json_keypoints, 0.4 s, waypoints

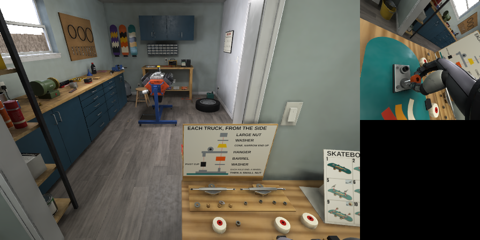R 368 -272 127, 1 0 -100, 71 70 0, 17, tips 12 23 104, 19 52 105, 5 54 105, -9 36 47. Base. Head 0 25. Camera 142 -2 675, 90 0 -43, 0 -100 0
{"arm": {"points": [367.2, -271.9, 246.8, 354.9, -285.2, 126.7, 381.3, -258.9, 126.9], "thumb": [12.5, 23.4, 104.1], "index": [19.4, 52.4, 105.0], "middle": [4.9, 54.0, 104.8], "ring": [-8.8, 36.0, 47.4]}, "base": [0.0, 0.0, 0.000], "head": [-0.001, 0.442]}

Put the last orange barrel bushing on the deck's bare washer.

{"arm": {"points": [367.1, -271.9, 208.8, 360.1, -280.0, 88.8, 376.0, -264.2, 88.9], "thumb": [13.7, 33.7, 101.6], "index": [18.7, 47.6, 103.4], "middle": [4.8, 49.0, 103.0], "ring": [-8.8, 36.0, 47.3]}, "base": [0.0, 0.1, 0.000]}
